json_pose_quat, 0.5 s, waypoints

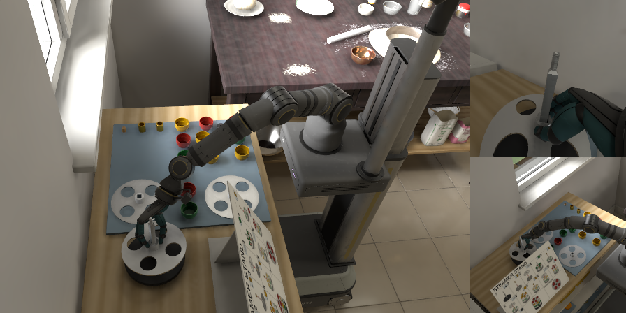R 633 347 86, -9 57 -82, 99 15 0, 22, tips 12 22 104, 17 57 105, 3 57 106. Base. Camera 581 995 1095, -15 -68 -72, -99 14 8
{"arm": {"position": [0.633, 0.347, 0.086], "rotation": [0.229, -0.621, -0.724, -0.194], "gripper": 0.022, "thumb": [0.012, 0.022, 0.104], "index": [0.017, 0.057, 0.105], "middle": [0.003, 0.057, 0.106]}, "base": [0.000, 0.000, 0.000]}

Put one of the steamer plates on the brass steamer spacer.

{"arm": {"position": [0.633, 0.346, 0.069], "gripper": 0.007, "thumb": [0.014, 0.034, 0.101], "index": [0.017, 0.048, 0.103], "middle": [0.003, 0.053, 0.104]}}
